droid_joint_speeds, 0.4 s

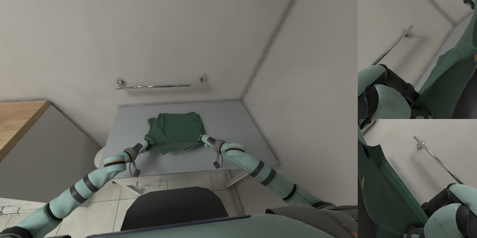R joints 0 42 -31 115 35 -29 14, 392 -156 293, 36 26 -90, 72 53 44, 0, tips 12 33 105, 18 39 105, 2 39 106. L joints 6 42 -41 115 17 -31 35, 393 115 291, 36 -27 -89, -72 53 -45, 0, tips 12 -32 105, 18 -41 105, 3 -38 105. Torso joints 363. Base. Head -6 49. Camera 83 -8 881, 64 -7 -77, -10 -99 0

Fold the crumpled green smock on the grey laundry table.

[-0.26, -0.12, -0.01, -0.01, -0.23, 0.08, -0.07, 1.00, 0.000, 0.000, 0.000, 0.000, 0.000, 0.000, 0.000, 0.000, 0.000, -0.29, -0.14, 0.01, -0.02, -0.26, 0.06, -0.05, 1.00, 0.000, 0.000, 0.000, 0.000, 0.000, 0.000, 0.000, 0.000, 0.000, 0.000, 0.000, 0.000, 0.000, 0.00, 0.00]
